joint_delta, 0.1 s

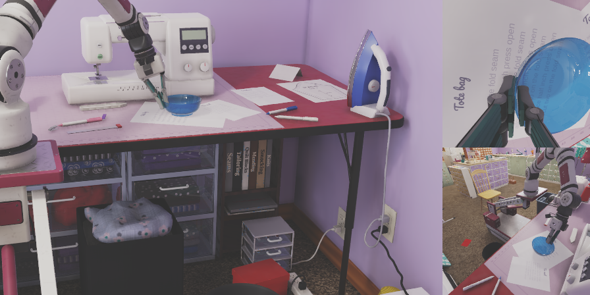R joints 34 51 -12 83 -14 39 -15, 753 -480 800, -9 -33 -94, -24 -91 34, 3. Torso joints 327. Camera -1085 -41 1366, 88 -30 -35, -31 -95 3

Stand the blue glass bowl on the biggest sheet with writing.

R503502502495501506497534
